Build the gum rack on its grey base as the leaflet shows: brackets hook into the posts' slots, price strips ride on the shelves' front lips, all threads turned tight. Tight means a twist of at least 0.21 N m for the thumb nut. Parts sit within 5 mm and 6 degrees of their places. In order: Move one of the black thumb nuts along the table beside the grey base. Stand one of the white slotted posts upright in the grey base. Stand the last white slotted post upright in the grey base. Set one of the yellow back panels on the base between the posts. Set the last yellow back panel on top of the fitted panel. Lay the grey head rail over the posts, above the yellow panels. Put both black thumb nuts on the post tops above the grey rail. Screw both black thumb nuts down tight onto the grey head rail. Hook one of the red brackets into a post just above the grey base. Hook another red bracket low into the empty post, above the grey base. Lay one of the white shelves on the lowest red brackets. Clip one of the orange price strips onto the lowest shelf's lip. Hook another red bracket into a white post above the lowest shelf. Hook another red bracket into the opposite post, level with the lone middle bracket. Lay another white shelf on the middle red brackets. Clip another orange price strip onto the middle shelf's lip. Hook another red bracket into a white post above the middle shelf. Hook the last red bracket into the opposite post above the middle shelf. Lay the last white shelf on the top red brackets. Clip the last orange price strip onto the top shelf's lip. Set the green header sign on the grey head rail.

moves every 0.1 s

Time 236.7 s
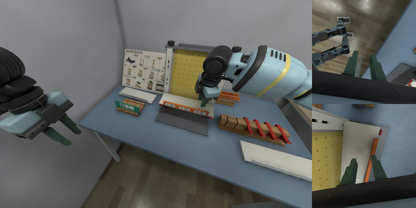C545 R556586342512597520508519402032e608541284 L437575289522597491521504598028e365550255 E500543

R537504494505484493500
R537505493505484493500e530500476
R537505493504484493500e528499475
R536505493504484493500e528502473
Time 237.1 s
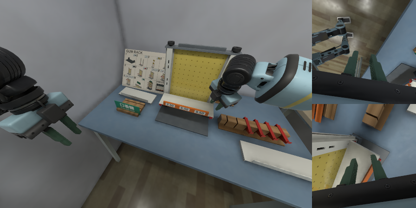C545 R573588339516594530533524409032e621542274 L437575289522597492521504598028e365550255 E500543

R536506493504484493500e526503472
R536507493504484492500e525505471
R536505493505485492500e524502468
R536508492504485492500
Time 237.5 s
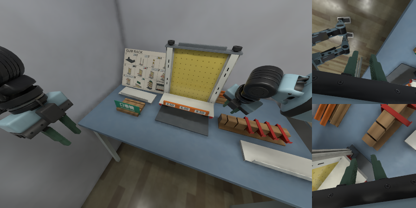C545 R588591336519589541557524421032e632543261 L437574289522597492521504598028e365551256 E500543

R536507493504485492500
R535511492504485491500
R535510492504485490500
R535511491504485490500
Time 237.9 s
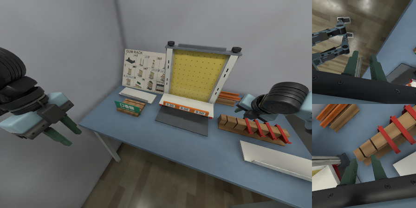C545 R604596333521584550576519438032e640545246 L437575289522597491521504598028e365550255 E500543

R534512492504485490500
R533514491504486490500
R531516492504486489500
R529518492504487489500
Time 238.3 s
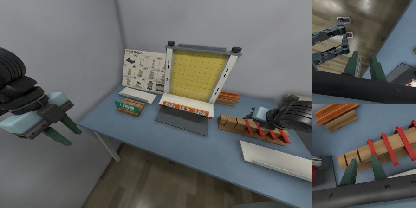C545 R618602329522577560590508457032e644547232 L437575289522597491521504598028e365550255 E500543

R520519494503489491500
R512518496502492493500
R505510499502496496500
hold
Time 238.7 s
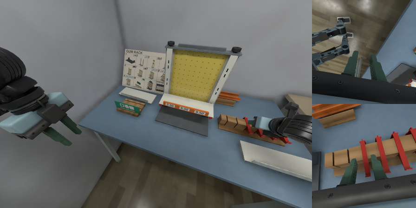C545 R623608328522573565594502466032e645548226 L437575289522597491521504598028e365550255 E500543

R500500500
hold
R500501500
R500506501
R500513502
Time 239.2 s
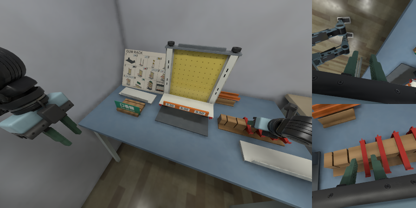C545 R623610328522573565594502466032e645548227 L437575289522597491521504598028e365550255 E500543

R500519502
R500521501
R500517500
R500512500
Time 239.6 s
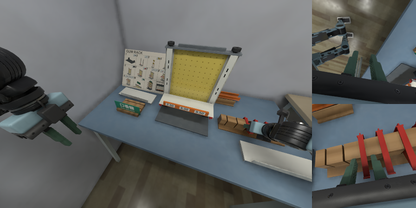C545 R623617329522573565594502466032e645550229 L437575289522597491521504598028e365550255 E500543

hold
R500502500
hold
hold
R500500500500500499468
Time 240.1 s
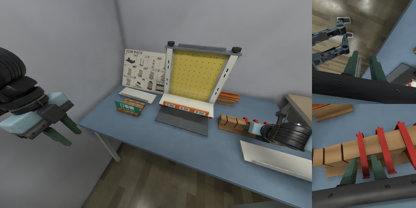C545 R623619329522573565594502466032e644550230 L437575289522597491521504598028e365550255 E500543

hold
hold
hold
hold
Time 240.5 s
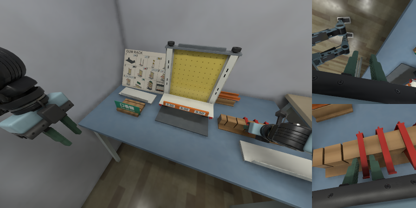C545 R623619329523573565594501466018e644550230 L437575289522597491521504598028e365550255 E500543

hold
hold
hold
R500498500
R500488500
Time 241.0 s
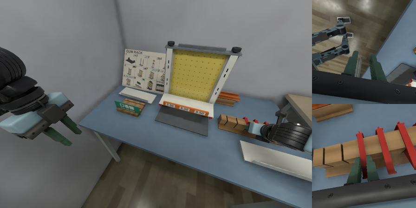C545 R623618329523573564594501466013e644550230 L437575289522597491521504598028e365550255 E500543

R500476500
R500470500
R498470500
R486470499
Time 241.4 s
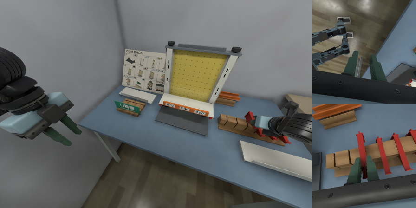C545 R622605328523573564594501466013e645548227 L437575289522597491521504598028e365550255 E500543

R473470498
R460472497501501500500
R453474497e495496526
R450475499e492493533
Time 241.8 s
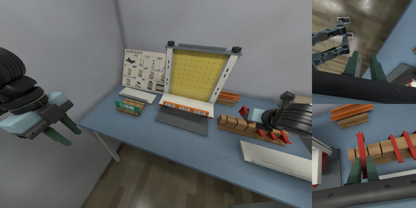C545 R604593327523572565594501465013e644547233 L437575289522597491521504598028e365550255 E500543

R450475501e488492539
R449476502
R450476504499501500500
R450475507
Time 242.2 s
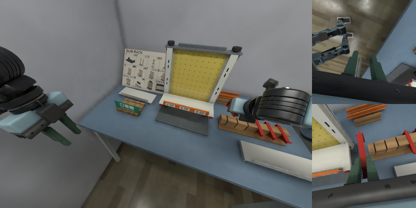C545 R582582328524573564593501464013e637543251 L437574289522597491521504598028e365550256 E500543

R454476511e472486545
R467483516
R480489519
R491495513
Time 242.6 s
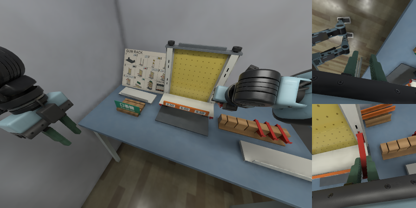C545 R569575334524573564593501464013e627539267 L437574289522597491521504598028e365550255 E500543

R497497506
R500499501500500500500
hold
hold
R501500503
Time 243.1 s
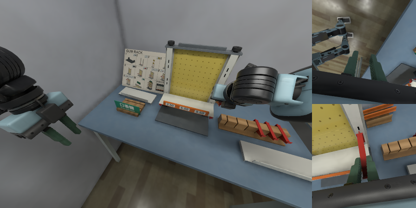C545 R569575335524573564593501464013e626538268 L437574289522597491521504598028e365550255 E500543

R502500505
R503501506501500499500
R503501506
R502501505
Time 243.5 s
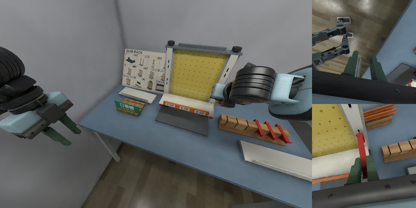C545 R570575338524573564593500464013e626539268 L437574289522597491521504598028e365550255 E500543

R501500503
R500500502
R499500501
hold
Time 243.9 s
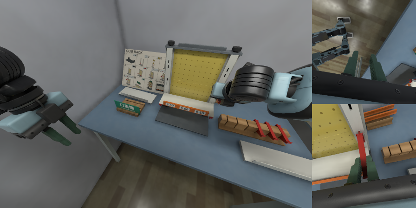C545 R570575339524573564593500464013e625539268 L437574289522597491521504598028e365550255 E500543

R499500501
R500500501
R501500501
hold
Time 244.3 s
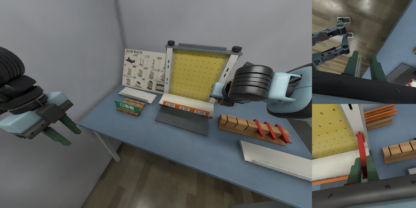C545 R570575339525573564593500464013e625539269 L437574289522597491521504598028e365550255 E500543

hold
hold
R501500502
R502500503
R501503503
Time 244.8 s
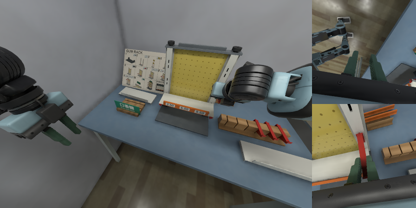C545 R571575340524573564593500464013e625539268 L437574289522597491521504598028e365550255 E500543

R501505501
R500505500
R500504499
R499502498
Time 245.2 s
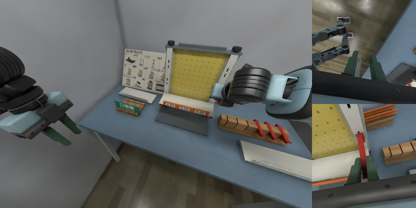C545 R571577340525572565593501464013e625540269 L437574289522597491521504598028e365550255 E500543

R499502497
R499501498
hold
hold
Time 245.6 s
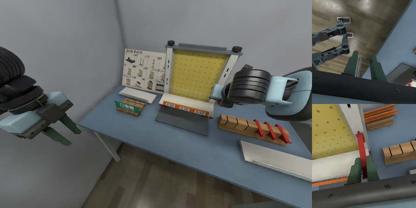C545 R571577340525572565593501464013e625540268 L437574289522597491521504598028e365550255 E500543

R499501498498500500519
hold
hold
hold
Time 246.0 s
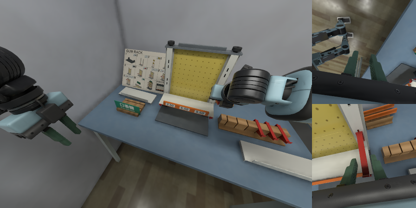C545 R570578339525573564593500464032e625540269 L437574289522597491521504598028e365550255 E500543

R500498500
R499487496501500500500e500492499
R500477492502500500500e502488496
R511476488502499500500e512492485
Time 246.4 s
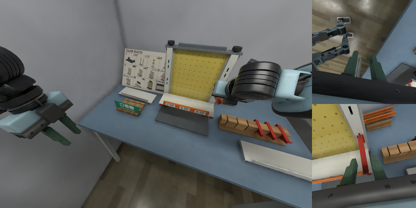C545 R571571337525572565593501464032e626537268 L437574289522597491521504598028e365550255 E500543

R526482487e520496473
R540495490501499501500e527503462
R547507494501499501500
R549517498501499501500
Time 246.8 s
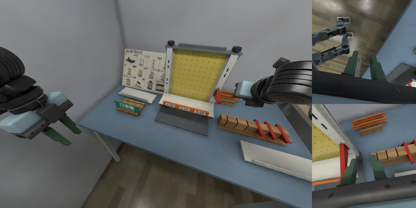C545 R586569333523571567594502466032e636538253 L437574289522597491521504598028e365550255 E500543

R547522500
R546525501500499500500
R545527501
R544529499
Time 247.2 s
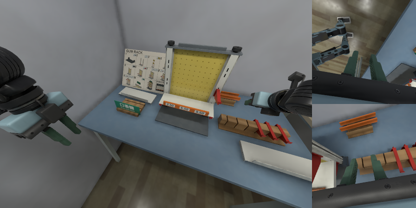C545 R608582333522571567594502467032e643544237 L437574289522597491521504598028e365550255 E500543

R543530497
R542530494499500500500
R541530490
R538530484499500500500
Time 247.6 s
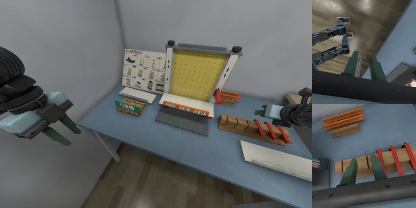C545 R626595330522572566594502467032e645546225 L437574289522597491521504598028e365550255 E500543

R534530480498501500500
R522528483
R511525489499501500500
R504516495
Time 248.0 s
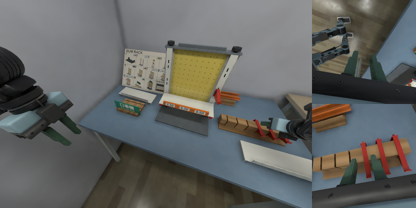C545 R635606324523573565594501466032e646546218 L437574289522597491521504598028e365550255 E500543

hold
hold
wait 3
R499499501
hold
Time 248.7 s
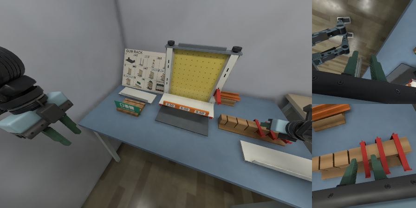C545 R635607324523573565594501466032e646546218 L437574289522597491521504598028e365550255 E500543

hold
hold
R500507501
R499514501
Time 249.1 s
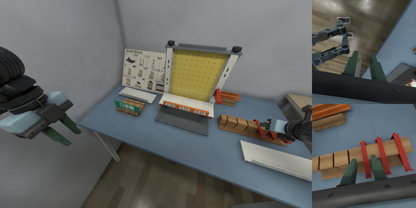C545 R635609324523573565594501466032e646547219 L437574289522597491521504598028e365550255 E500543

R499520500
R500521500
R501518500
R500513500
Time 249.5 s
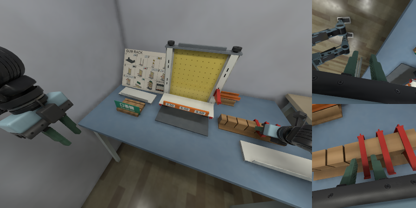C545 R635616325523573565594501466032e646548221 L437574289522597491521504598028e365550255 E500543

hold
R500502500
hold
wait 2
R500500499500500500468
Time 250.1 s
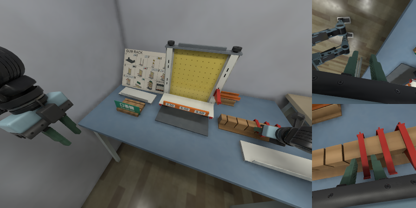C545 R634618325523573565594501466032e646548222 L437574289522597491521504598028e365550255 E500543

hold
hold
hold
R500498501
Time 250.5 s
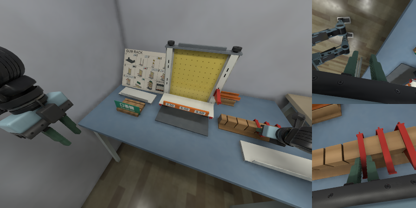C545 R634618324523573565594501466013e646548222 L437574289522597491521504598028e365550255 E500543

R500488501
R500477501
R500471500
R498470500
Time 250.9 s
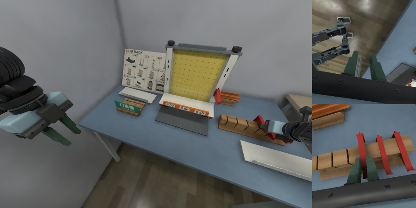C545 R634608324523573565594501466013e646547219 L437574289522597491521504598028e365550255 E500543

R490468502
R479464505500500501500
R468463505
R462463505500500501500
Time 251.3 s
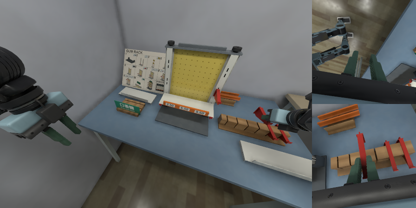C545 R624593326522573564594502466013e646546220 L437574289522597491521504598028e365550255 E500543

R459464504
R458463503500500501500e496493525 Le500500501
R459463501500500501500
R457460500
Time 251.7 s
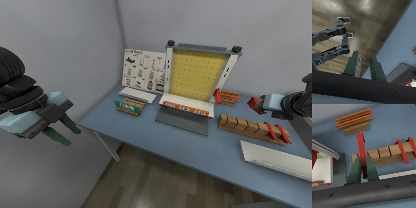C545 R606576326521573565594504466013e644543230 L437574289522597491521504598028e365550256 E500543

R456464498500501501500
R457466498
R456468498e485483537
R454471498e481480539
